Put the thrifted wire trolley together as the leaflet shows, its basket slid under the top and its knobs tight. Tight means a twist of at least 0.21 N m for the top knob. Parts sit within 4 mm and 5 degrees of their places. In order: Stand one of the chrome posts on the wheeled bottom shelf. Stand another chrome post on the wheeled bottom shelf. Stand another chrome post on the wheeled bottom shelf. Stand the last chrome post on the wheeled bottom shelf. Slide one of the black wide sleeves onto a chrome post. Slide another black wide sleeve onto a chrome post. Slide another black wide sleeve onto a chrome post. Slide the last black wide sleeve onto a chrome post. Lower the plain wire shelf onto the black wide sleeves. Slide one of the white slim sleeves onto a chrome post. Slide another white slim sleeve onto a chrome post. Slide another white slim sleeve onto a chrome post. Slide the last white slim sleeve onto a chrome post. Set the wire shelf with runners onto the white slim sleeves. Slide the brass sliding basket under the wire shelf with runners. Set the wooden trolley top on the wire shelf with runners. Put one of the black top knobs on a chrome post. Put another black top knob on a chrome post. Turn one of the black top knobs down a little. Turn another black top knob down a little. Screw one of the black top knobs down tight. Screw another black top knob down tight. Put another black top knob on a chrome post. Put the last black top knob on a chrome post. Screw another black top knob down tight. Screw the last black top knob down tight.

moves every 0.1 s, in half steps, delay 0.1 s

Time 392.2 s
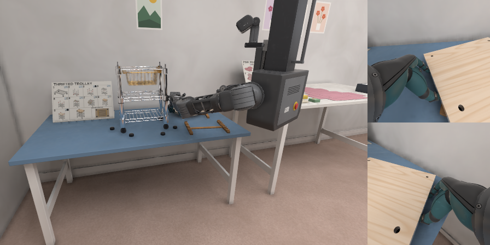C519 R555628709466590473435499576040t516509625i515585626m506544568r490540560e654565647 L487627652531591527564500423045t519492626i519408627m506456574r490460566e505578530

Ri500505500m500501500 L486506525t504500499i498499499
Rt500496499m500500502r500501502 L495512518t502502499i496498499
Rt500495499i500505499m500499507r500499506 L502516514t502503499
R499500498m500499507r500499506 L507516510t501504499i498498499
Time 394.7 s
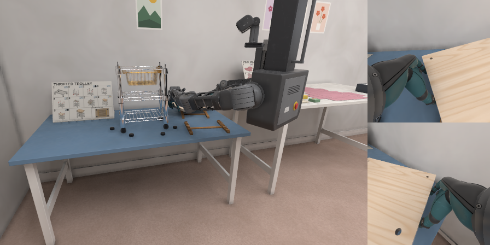C519 R554615709467591474436498577054t514499624i516594625m506543574r490540566e657559648 L486617657530591527566501425050t509497624i512407625m506456568r490459560e510573538

R487478491t509499500 L515476510i503503501
Lt506501501i504503501m500500501
Lt506502501i503502501r500500501
Rt509499500 Li503501500m500500502
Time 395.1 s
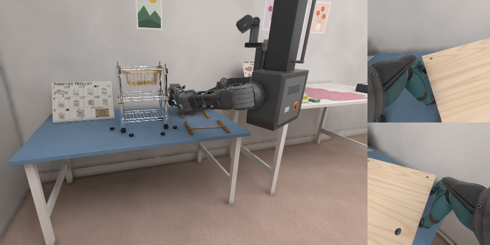C519 R554612709467591474436498577055t514499624i515594626m506543574r490540566e657556648 L486614657530591527566501425050t509497624i511407625m506456569r490459561e508570537

Lr500501502
R485492492 L514490511t507496501i504506501r500501501
R485486492t510499500 L515484510i504507501m500500498r500500498
R485480492e494484500 L515478510t506498500i503505501m500500497e504484505
R485472492e494474500 L516470512t506500500i503503501e504474505
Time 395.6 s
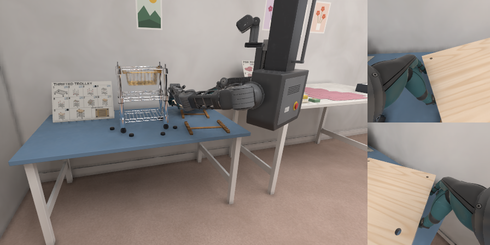C519 R554611709467591474436498577055t514499624i515594626m506543574r490540566e657556648 L486613657531591527566501425049t509496625i512408625m506456569r490459561e508570537

R486464494i503502500e494466500 L514462513t506501500i503502501m500500499e504466505
R486458494e494464500 L514458513i503501501m500500501r500500501e504466505
R485450492e496458499 L515450510t506502501m500500502r500500502e503458503
R485444492e496452499 L515444510i503501500m500500503e503452503
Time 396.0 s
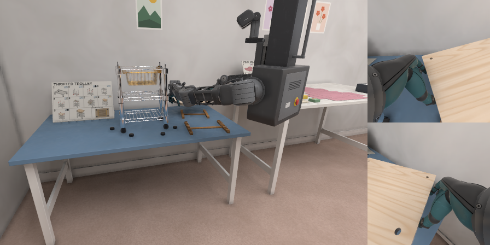C519 R554605709467591474436498577055t515499624i515594626m506543574r490540566e657551648 L486607658530591527566501425050t509497624i511407625m506456568r490459561e508564537

R487440491e496448501 L515438510t506502500r500500502e503450503
R485436492e496446501 L516434512t507500500i504502501m500500502e503448503
R486442494e496450499 L516440512e503450503
R486444494e494452500 L515444510t506501501e503452503
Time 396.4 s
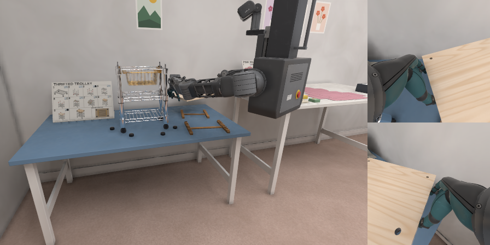C519 R554594709467591474436498577055t515499624i515594626m506543574r490540566e658541648 L486596658530591527566501425050t509497624i511406625m506456571r490459563e508554537

R485448492e494452500 L515446510t506502501e503454503
R485448492e496452499 L515446510i503501500e503454503
R485448492e496454499 L516446512e504454505
R487450491e496454499 L516448512t507500500i504503501e504454505
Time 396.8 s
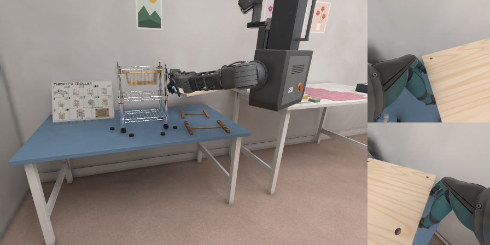C519 R554584709467591474436498577055t515499624i515594626m506543574r490540566e657532648 L486587657530591527566501425051t509497625i511407625m506456571r490459563e508545537

R487452491e496456499 L515450510m500500499r500500499e504456505
R485450492e494454500 L515448510i504502501e503454503
R485446492e494452500 L515444510t506501501e503452503
R486446494i502502499e494450500 L514444513e504452505
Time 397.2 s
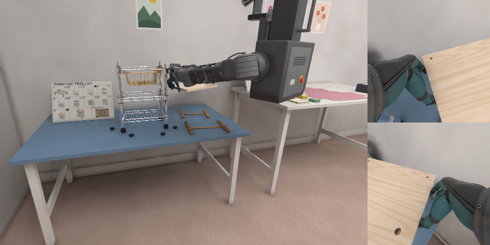C519 R555576709467591474436498577055t515499624i515594626m506543574r490540566e658523648 L486578657531591527566501425050t509496624i511407625m506456570r490459562e508536537

R486452494t510500500e494456500 L516450512t506502501r500500501e504458505
R486454494e494458500 L515452510i504501501m500500501e503460503
R487454491e494458500 L515452510e503458503
R485452492e496456499 L515448510t507500500i504503501e503458503
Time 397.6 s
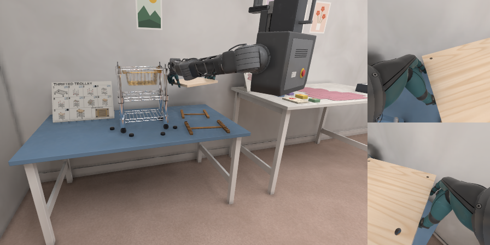C519 R554567709467591474435498576055t515499624i515594625m506543574r490540566e657514648 L486569657531591527566501424051t508497625i511406625m506456571r490459563e508528537

R486452494i503503501e496456499 L515448510t507498500i504505501m500500499e503458503
R486446494e496452499 L515444510t507495500i504508501m500500497r500500498e503452503
R485448492e496450499 L515446510t507497501i504507501r500500497e504450505
R485446492e496448499 L515444510t506498501i503505501m500500497e504450505
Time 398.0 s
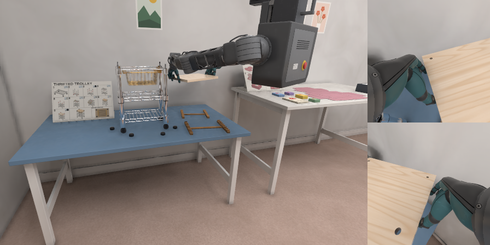C519 R554558709467591474435498576055t515499624i515595626m506543574r490540566e657505648 L486560657531591527566501425049t509496624i512408625m506456569r490459562e508519537

R485444492e496448499 L516444512t506499501m500500498r500499498e504450505
R486446494e496452499 L516446512t506499501i503503501e504452505
R486446494i504502500e496454499 L516446512t506500501e503454503
R487452491e496456499 L515448510i503502501m500500501r500501501e503458503
